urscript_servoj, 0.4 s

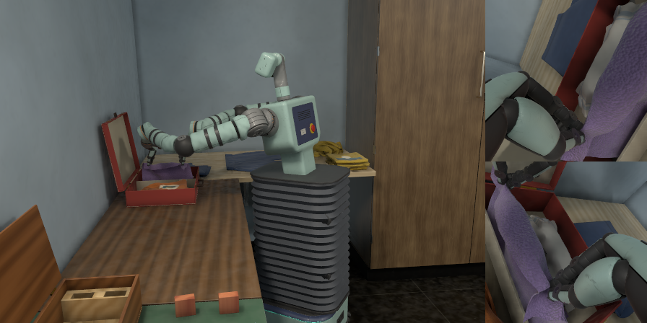R joints 102 -3 -80 59 84 -103 145, 527 189 136, 6 16 -98, 92 -40 -1, 0, tips 13 33 105, 18 41 105, 4 41 106. L joints 64 52 -35 67 106 -76 -33, 662 275 138, 23 11 -97, -41 91 1, 0, tips 12 -27 103, 17 -35 103, 4 -36 104. Torso joints 205. Base. Camera -837 1815 625, 51 -83 -23, -85 -52 -3
servoj([1.7779, -0.0525, -1.3952, 1.0233, 1.4634, -1.7905, 2.5313]) # right
rq_move(255) # right
set_thumb([0.013, 0.033, 0.105]) # right
set_index([0.018, 0.041, 0.105]) # right
set_middle([0.004, 0.041, 0.106]) # right
servoj([1.1094, 0.9032, -0.6116, 1.1733, 1.8501, -1.3256, -0.5761]) # left
rq_move(255) # left
set_thumb([0.012, -0.027, 0.103]) # left
set_index([0.017, -0.035, 0.103]) # left
set_middle([0.004, -0.036, 0.104]) # left
set_torso([0.205])
set_base([0.000, 0.000, 0.0000])

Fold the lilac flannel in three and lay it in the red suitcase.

servoj([1.7816, -0.0550, -1.4058, 1.0200, 1.4664, -1.7802, 2.5328]) # right
set_thumb([0.015, 0.056, 0.095]) # right
set_index([0.016, 0.026, 0.098]) # right
set_middle([0.005, 0.034, 0.101]) # right
servoj([1.1024, 0.9057, -0.6099, 1.1790, 1.8492, -1.3221, -0.5776]) # left
set_thumb([0.016, -0.051, 0.093]) # left
set_index([0.015, -0.020, 0.094]) # left
set_middle([0.004, -0.028, 0.099]) # left
set_base([0.000, 0.000, -0.0001])
